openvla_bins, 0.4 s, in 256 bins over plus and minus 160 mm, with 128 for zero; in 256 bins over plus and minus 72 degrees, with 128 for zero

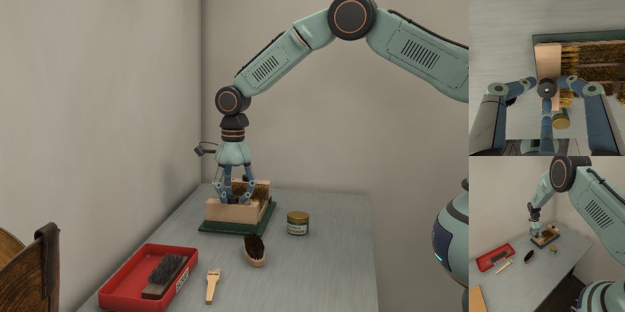R -5 104 1387, -1 97 23, 71 -15 69, 39, tips 0 -28 146, 24 13 147, -24 14 147. Base. Camera 529, 1 -97 -24

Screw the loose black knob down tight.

128 128 128 129 40 107 73 128 128 128 128 128 128 128 128 128 128 128 128
